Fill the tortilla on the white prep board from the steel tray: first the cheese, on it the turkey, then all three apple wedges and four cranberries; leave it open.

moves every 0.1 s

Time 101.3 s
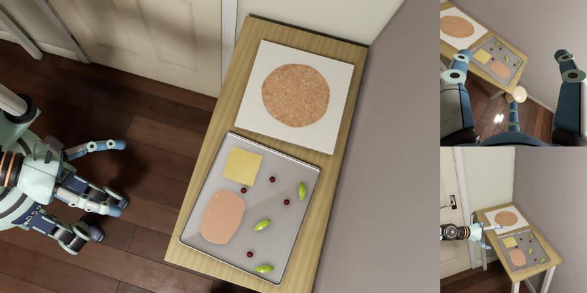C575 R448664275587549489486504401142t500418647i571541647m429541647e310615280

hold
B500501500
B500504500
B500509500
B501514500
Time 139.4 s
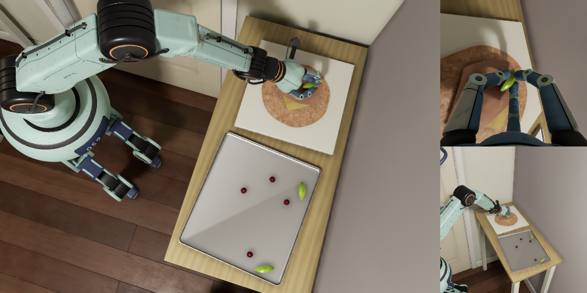C575 R568744364578562507538463415013t500485647i509505645m485509647e457647345

R501508501
R500503500500500501500
hold
Rm505497498
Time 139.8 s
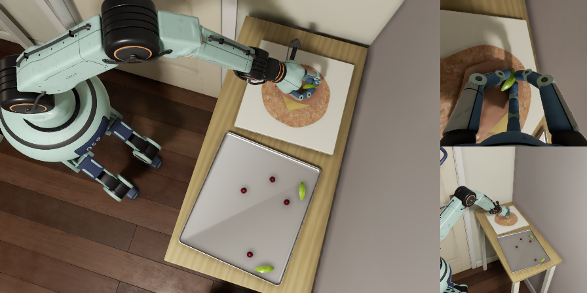C575 R568746365577563507538463415013t500485647i509505645m485509647e458648346

hold
hold
R501499500t500500499i504502500m501498498
R502497500t500493500i510506502m495501500
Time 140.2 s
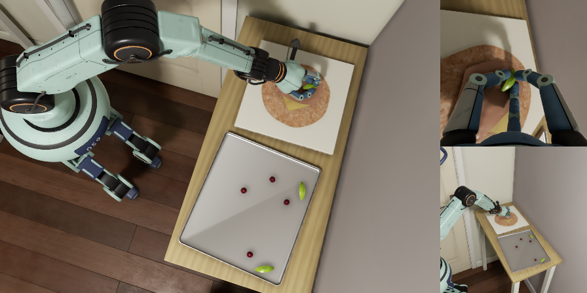C575 R568746365577563507538463415013t500485647i509505645m486510647e458648346

R502493500t500489500i514508502m491503500
R502488499t500489500m491504500
R501482495500501500500t500494500m494503500
R499479490499503500500
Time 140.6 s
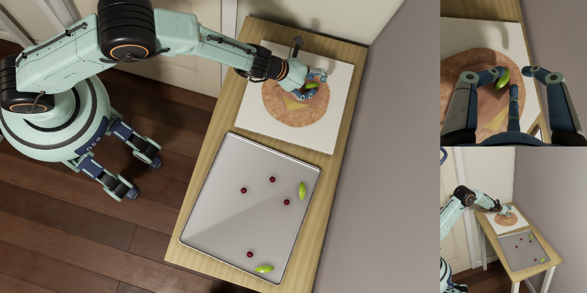C575 R569741364577563507538463415037t500473647i522513647m477513646e456646345

R497480479499508499500
R495485469500513499500
R495491464500517499500
R495497466500518499500
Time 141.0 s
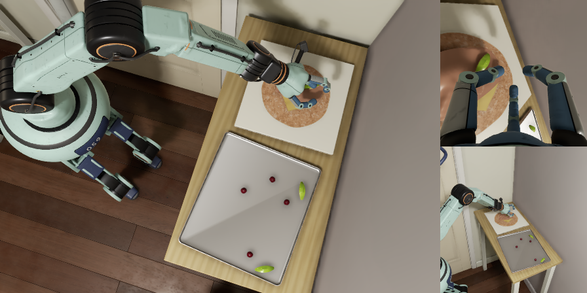C575 R567735351578562493522463410038t500473647i523513647m476514646e452641343

R495499468499519499500
R496499470499519499500
R496500472499518499500
R497500473499519499500
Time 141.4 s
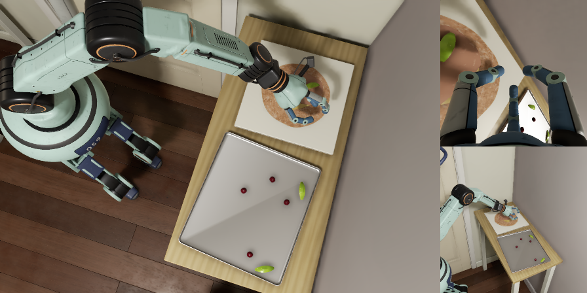C575 R566734338574561473497462407038t500473647i523513647m476514646e453642343

R497500473499519499500
R497501474499518499500
R497501474499519499500
R497501474499519499500
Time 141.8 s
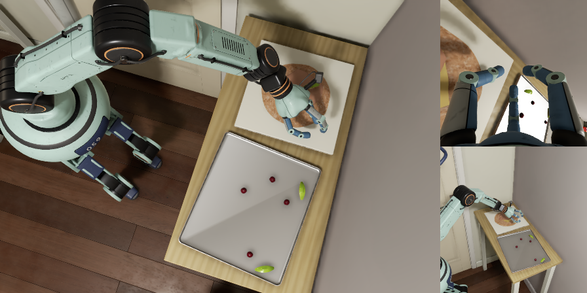C575 R564734325565560453471462412038t500473647i523513647m476514646e456645343

R497501473499518500500
R497501473499518500500
R497503472499519499500
R497504471498519499500
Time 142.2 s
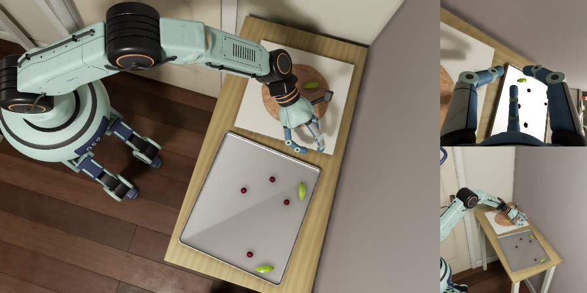C575 R563735313549559436448462424038t500473647i523513647m476514646e460651342

R497505469498518499500
R497507467498518500500
R496510464499517500500
R496513464499515499500
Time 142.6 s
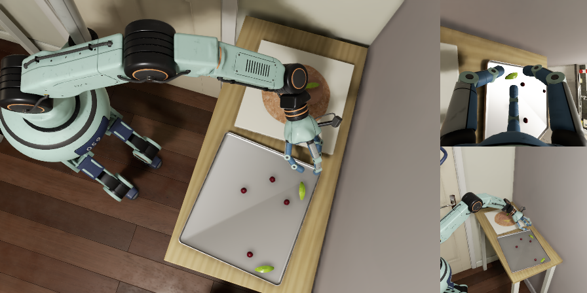C575 R561738298531558425429461441038t500473647i523513647m476514646e466661340

R496515468499510499500
R497514476
R498511483
R499507490500500500500
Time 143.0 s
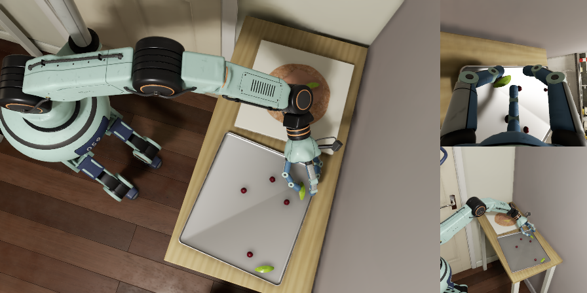C575 R560744287524557422424461448038t500473647i523513647m476514646e468667335

R499503496
hold
R500500500
hold
R500501500t500505500i495497500m504498500
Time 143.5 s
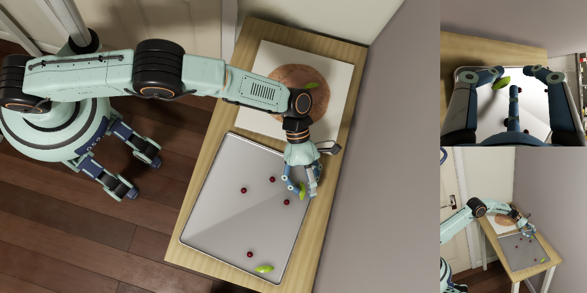C575 R560745286524557422424461448038t500473647i523513647m476514646e468667335

R497507500
R494512500t500505500i495497500m504498500
R495511500t500505500i495497499m504497500
R497508501t500505500i495497500m504497500
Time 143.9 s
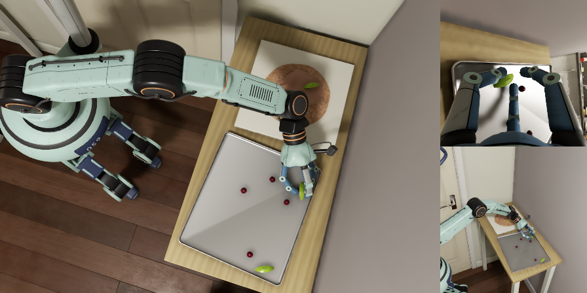C575 R558749286524557422424461448027t500479647i518510647m481511646e468668334

R499505502t500505500i495497500m504497500
R500503502t500505500i496498500m504498500
Rt500501500i495497500m502499500
Ri497498500m501499500
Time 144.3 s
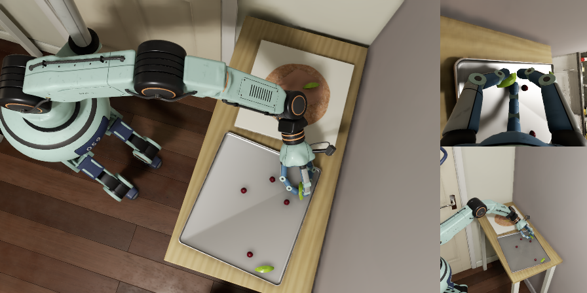C575 R558750286524557422424461448017t500484647i513507647m484510647e469669335

R500501500t500503499i496498498m504496498
R500500500t500504498
R500497500t500505499i497498498m505496498
R500493500
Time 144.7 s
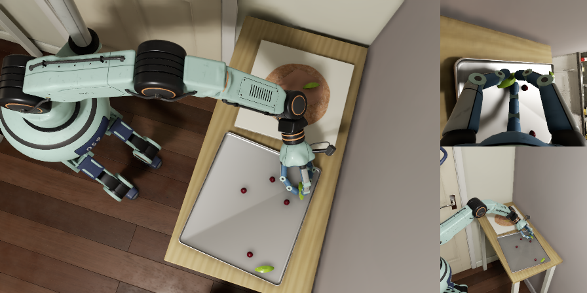C575 R558750286524557422424461448013t500484646i509505645m485510647e469668335

R500488500
R500483500m503495498
R500481500
R500483500
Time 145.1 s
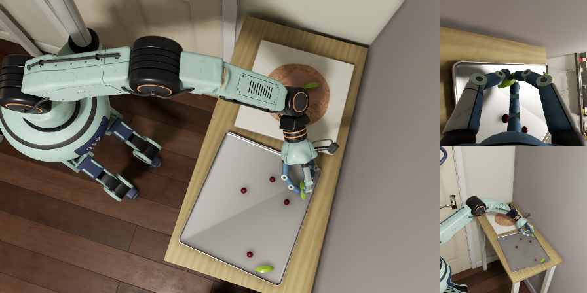C575 R558743286524557422424461448012t500485647i508504645m485510647e467664335

R500489500
hold
hold
hold
hold
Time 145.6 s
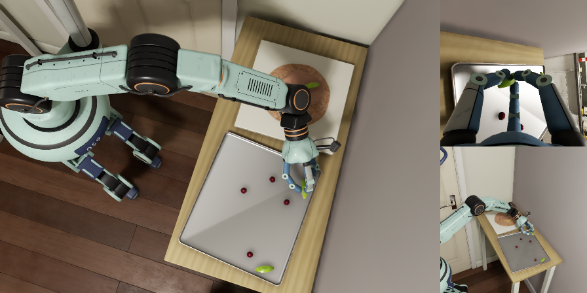C575 R558740286524557422424461448012t500485647i508504645m485510647e466663335

R501498505498499500500
R502496511497498499500
R502494518497494499500
R503492524497489499500
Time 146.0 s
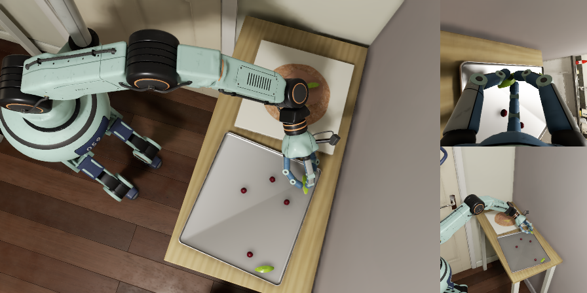C575 R558739291528554421426460446012t500485647i508504645m485510647e466661337

R503492528498485499500
R503494529499483499500
R503495528499482500500
R503496525499482500500
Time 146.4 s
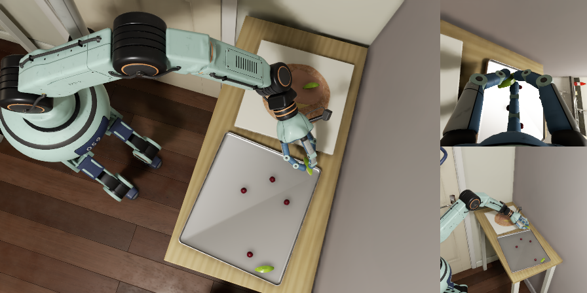C575 R560736303547552429441459431012t500485647i508504645m485510647e461652340

R502497524500482500500
R502497524501481500500t500503498m503494498
R503498523501481500500
R503499522501482500500
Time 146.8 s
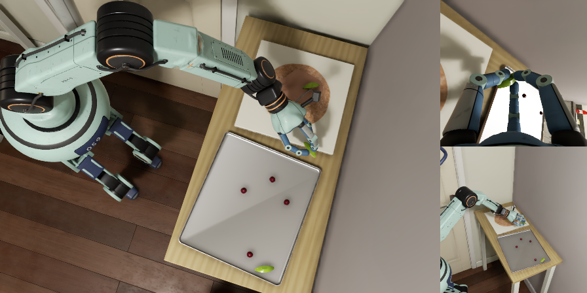C575 R561734314565551444462459417012t500484647i508504645m485510647e456645340

R503500522501481501500
R502500521501481501500
R503499521501481501500
R503499523501481501500
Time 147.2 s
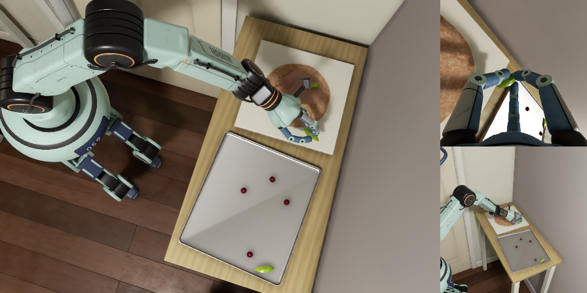C575 R563734324577553465487459410012t500484647i508504645m485510647e452641338

R503500524501482501500
R503501523501482502500
R504500525501481502500
R505500527501481502500
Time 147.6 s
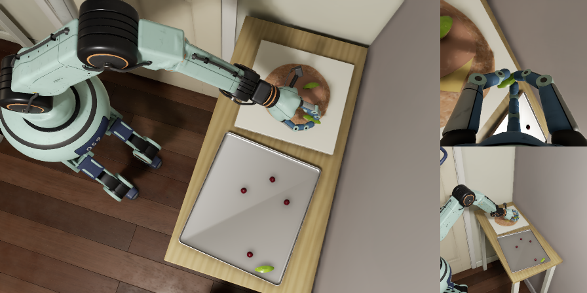C575 R564734336583555488513460409012t500484647i508504645m485510647e451639337

R505503529500482503500
R506507531500484504500
R505513529500489504500
R504519525500494503500
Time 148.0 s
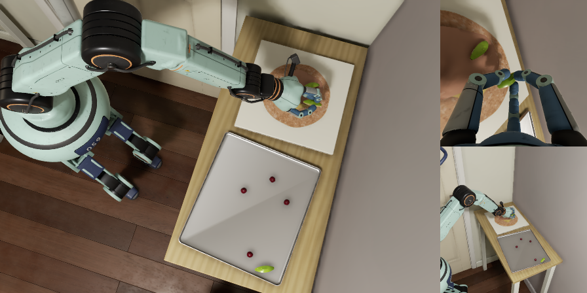C575 R566738349580559505534461415012t500484647i508504645m485510647e453641338

R502521516500497503500
R501519508500499503500
R501514503500500503500
R500509502
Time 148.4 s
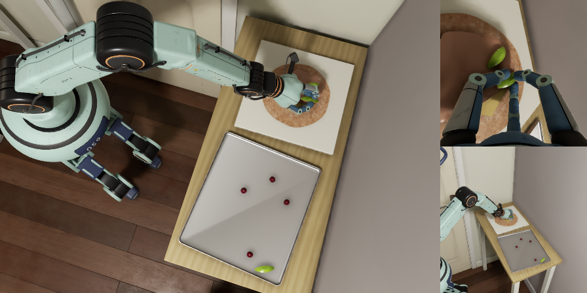C575 R566746353577563507538462416012t500484647i508504645m485510647e456646340

R500503501500500501500
R500501500
hold
hold
hold
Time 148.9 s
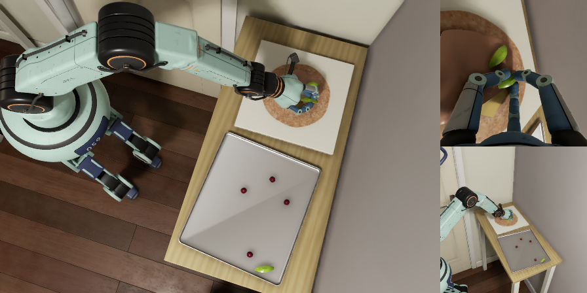C575 R566747353577564507538463416012t500485646i508504645m485510647e457646340

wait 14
R502499500t500501500m502497499
R503497501t500501500m500499500
R502494501t500498500i502501500m498501500
R501489499t500496500i504502500m496502500
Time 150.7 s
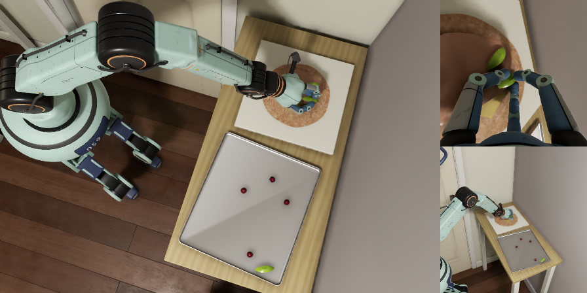C575 R567745354577564507538463416014t500484647i508504645m484511647e456646340

R499482494t500491500i511507501m492504500
R496479486t500490500i513508502m491504500
R491481473t500493500i511507502m495502500
R487486461i507504501
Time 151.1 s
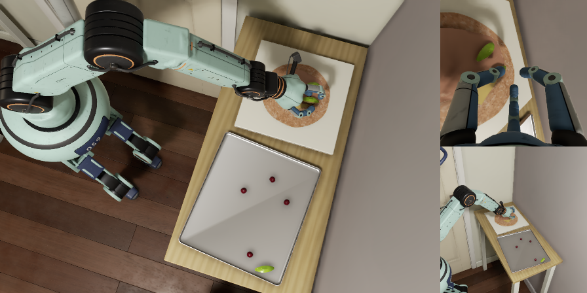C575 R565737347577564507538463416035t500474647i520511646m476514647e452641337

R484491454500501499500
R483494450500502499500i502501500
R483497450500502499500
R483499449
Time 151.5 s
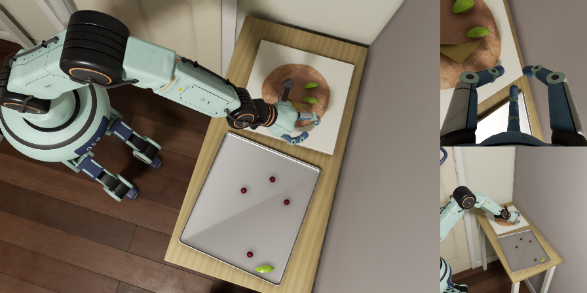C575 R558734326578562505536462415038t500473647i523513646m476514647e446636328

R483500450500501499500
R483500450501502499500
R483500449500502499500
R483500450500502499500
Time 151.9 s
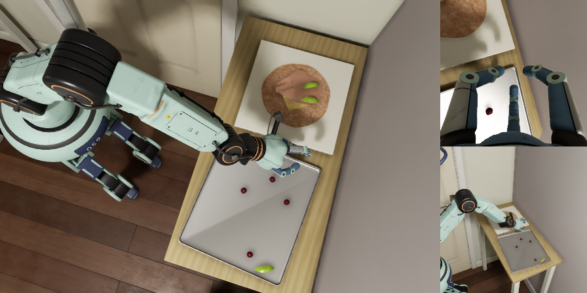C575 R551734304579561504534462414039t500473647i523513647m476514647e442635318

R482501449500503499500
R482502449500503498500
R483502449
R483503450500502499500
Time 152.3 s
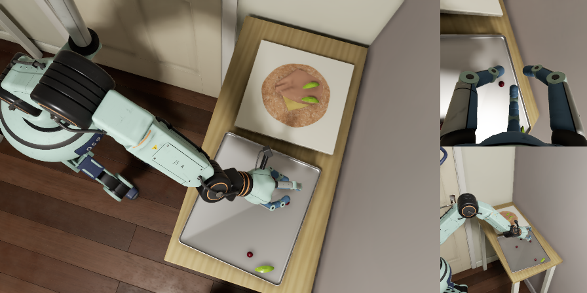C575 R544735282581559502530461413039t500473647i523513647m476514647e439637309

R483504449500502499500
R483505449500502499500
R483507449500502499500
R483509451
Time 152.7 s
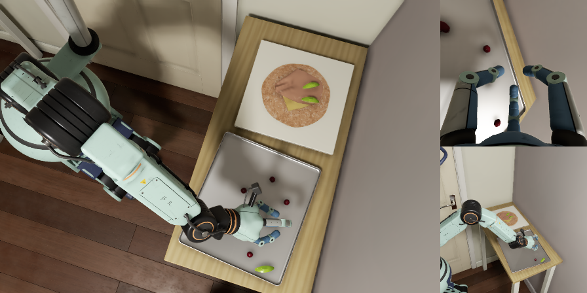C575 R537737259581558500527461412039t500473647i523513647m476514647e437641298

R484511454499501499500
R485512457
R488512465
R491511474500501500500
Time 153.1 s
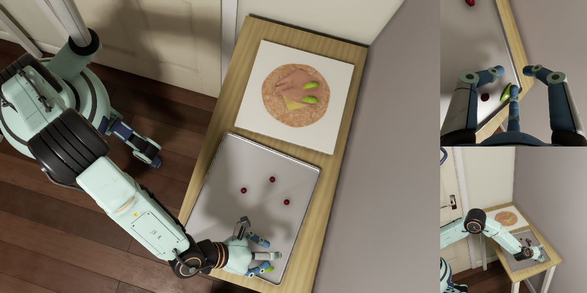C575 R531742241582557499526461412039t500473647i523513647m476514647e436648288

R494508483
R497505490
R499502495
hold
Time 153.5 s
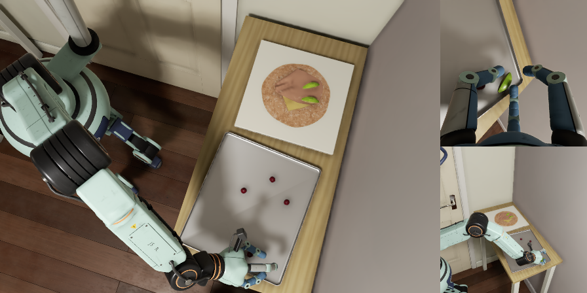C575 R530745235582557498526461412039t500473647i523513647m476514647e436651285

hold
hold
R502503497
R504505495
R503506496
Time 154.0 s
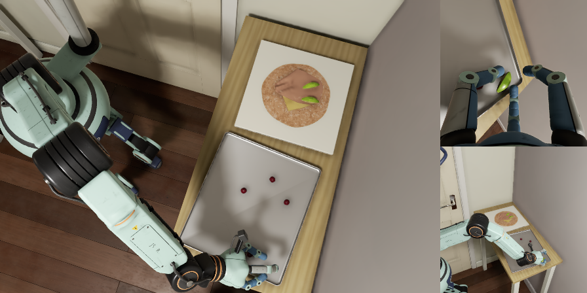C575 R530746234582558498526461412039t500473647i523513647m476514647e436653284

R501506499
R501504504
R501503509
R500502511m500499499
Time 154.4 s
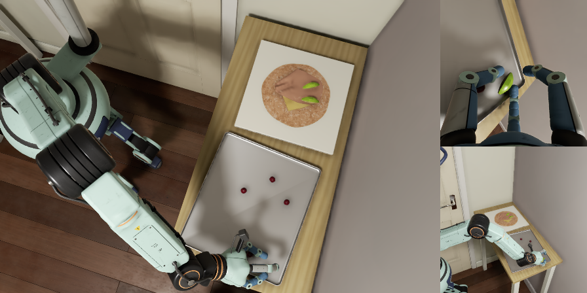C575 R531748235582557498526460412038t500473647i523513647m477515647e437653285

R500503511
R501504511
R501504510m498498500
R500502506
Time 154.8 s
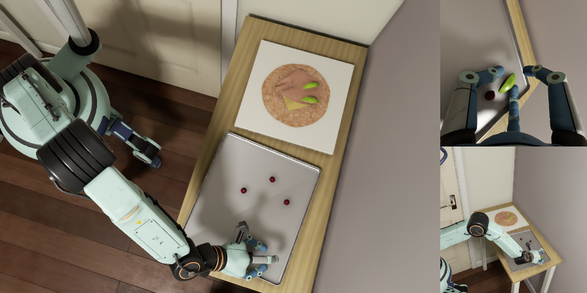C575 R531749240582557498526460412038t500473647i523513647m477513646e438652286

hold
hold
hold
R499501498t500505500i496498500m503498501
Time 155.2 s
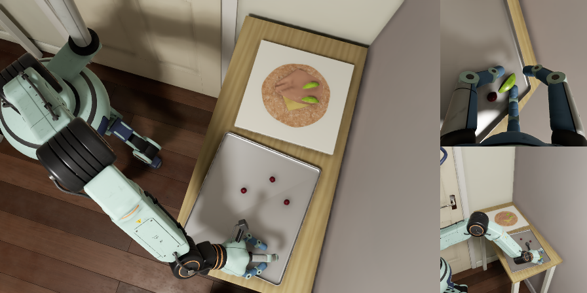C575 R531749241582557498526460412037t500473647i523513647m477513646e438652287

R499502496
R499502497t500505500i496498500m503498500
R499502499t500505500i496497500m504498500
R499502500t500505500i496497500m504497500
